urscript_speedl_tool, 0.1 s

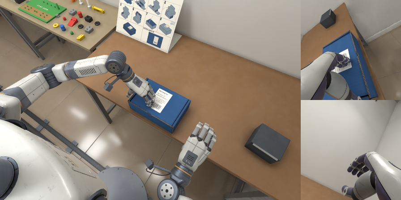R 144 596 216, 47 45 76, 29 -89 35, 35, tips 15 22 124, 21 72 125, 4 72 125, -12 72 121, -27 74 109. L -85 707 413, -9 100 1, -91 -9 40, 96, tips 15 12 123, 21 -106 124, 6 -105 125, -12 -107 122, -28 -103 103. Base. Camera 1588, -4 86 50, 100 5 0

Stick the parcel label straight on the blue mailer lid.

speedl(in_tool([0.000, 0.000, 0.000, 0.00, 0.00, 0.00]), a=5) # right
rq_move(162) # right
set_thumb([0.000, 0.000, 0.000]) # right
set_index([0.000, 0.000, 0.000]) # right
set_middle([0.000, 0.000, 0.000]) # right
set_ring([0.000, 0.000, 0.000]) # right
set_little([0.000, 0.000, 0.000]) # right
speedl(in_tool([-0.078, -0.018, -0.007, 0.00, 0.00, 0.00]), a=5) # left
rq_move(0) # left
set_thumb([0.000, 0.000, 0.000]) # left
set_index([0.000, 0.000, 0.000]) # left
set_middle([0.000, 0.000, 0.000]) # left
set_ring([0.000, 0.000, 0.000]) # left
set_little([0.000, 0.000, 0.000]) # left
set_base([0.000, 0.000, 0.00])
